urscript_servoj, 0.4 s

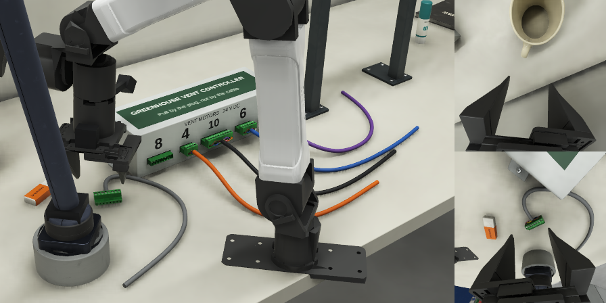R joints 78 7 113 59 83 -104, 147 -3 50, -11 4 -99, 2 -100 -4, 66. L joints 10 3 99 77 88 14, 301 239 129, 0 -4 -100, -6 100 -4, 75. Camera -773 -281 681, 85 8 -53, 12 -99 3
servoj([1.3577, 0.1231, 1.9656, 1.0375, 1.4533, -1.8089]) # right
rq_move(31) # right
servoj([0.1791, 0.0602, 1.7328, 1.3393, 1.5333, 0.2381]) # left
rq_move(0) # left

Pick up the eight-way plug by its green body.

servoj([1.3908, 0.0956, 2.0416, 0.9908, 1.5062, -1.8560]) # right
